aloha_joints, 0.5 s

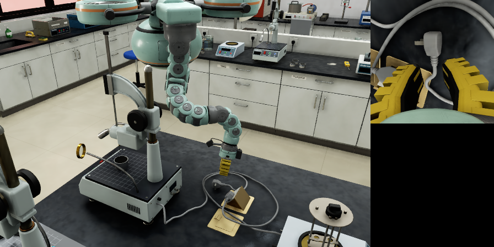R joints -70 -3 29 26 42 -35 14, 466 123 78, 20 -27 -94, -89 35 -29, 26. Torso joints 724. Camera 1485 -333 879, -86 24 -46, 28 96 -1
[-1.221, -0.044, 0.499, 0.457, 0.741, -0.609, 0.237, 0.30, 0.724]

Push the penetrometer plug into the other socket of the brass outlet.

[-1.316, -0.026, 0.469, 0.407, 0.689, -0.593, 0.235, 0.28, 0.724]
